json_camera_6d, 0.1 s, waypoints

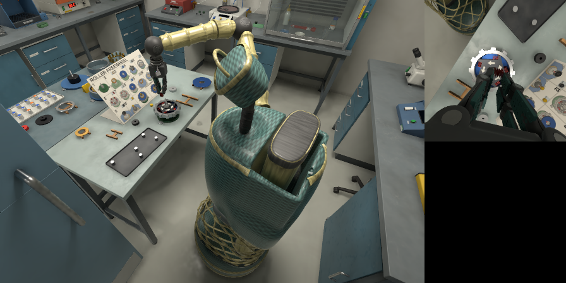R -280 -291 1118, -3 68 74, -100 -8 3, 17. Base. Camera 837, 2 -68 -74
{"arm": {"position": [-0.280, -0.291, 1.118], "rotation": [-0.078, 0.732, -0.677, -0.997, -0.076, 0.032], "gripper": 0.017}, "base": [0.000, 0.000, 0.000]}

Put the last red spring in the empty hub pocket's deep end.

{"arm": {"position": [-0.249, -0.310, 1.184], "rotation": [-0.300, 0.699, -0.650, -0.953, -0.240, 0.182], "gripper": 0.011}, "base": [0.000, 0.000, 0.000]}
